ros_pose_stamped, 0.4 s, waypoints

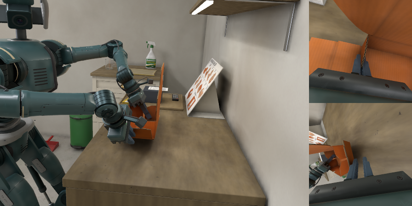R 517 -238 86, 26 64 -72, 0 -75 -66, 15. L 544 99 50, 55 -1 -84, -1 -100 1, 3. Base. Camera 640 -1056 449, -6 96 -28, 100 8 5
right_pose: {position: {x: 0.5168, y: -0.2382, z: 0.0855}, orientation: {x: -0.927, y: 0.048, z: -0.121, w: 0.351}}
right_gripper: {position: 0.0154}
left_pose: {position: {x: 0.5439, y: 0.0986, z: 0.0499}, orientation: {x: 0.958, y: -0.003, z: 0.285, w: 0.005}}
left_gripper: {position: 0.0027}
base: {forward: 0.0000, left: 0.0000, turn_left: 0.000}

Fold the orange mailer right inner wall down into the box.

right_pose: {position: {x: 0.5210, y: -0.1903, z: 0.1064}, orientation: {x: -0.940, y: -0.014, z: -0.188, w: 0.285}}
right_gripper: {position: 0.0369}
left_pose: {position: {x: 0.5439, y: 0.0987, z: 0.0281}, orientation: {x: 0.958, y: -0.003, z: 0.286, w: 0.003}}
left_gripper: {position: 0.0000}
base: {forward: 0.0000, left: 0.0001, turn_left: 0.000}
